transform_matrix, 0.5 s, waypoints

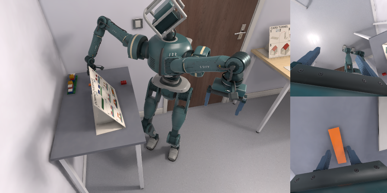R 143 -603 31, 0 0 -100, 76 65 0, 48. L 424 391 420, 0 0 -100, 0 -100 0, 110. Base. Camera 1013 365 947, -65 -36 -67, -46 89 -3
right matrix: -0.651 0.759 -0.002 0.143 0.759 0.651 0.001 -0.603 0.002 -0.001 -1.000 0.031; gripper: 0.048
left matrix: 1.000 0.000 0.000 0.424 0.000 -1.000 0.000 0.391 0.000 0.000 -1.000 0.420; gripper: 0.110
base: 0.000 0.000 0.000

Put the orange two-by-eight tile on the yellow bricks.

right matrix: -0.653 0.758 -0.002 0.143 0.758 0.652 -0.006 -0.603 -0.003 -0.005 -1.000 0.013
left matrix: 1.000 0.000 0.000 0.424 0.000 -1.000 0.000 0.391 0.000 0.000 -1.000 0.419
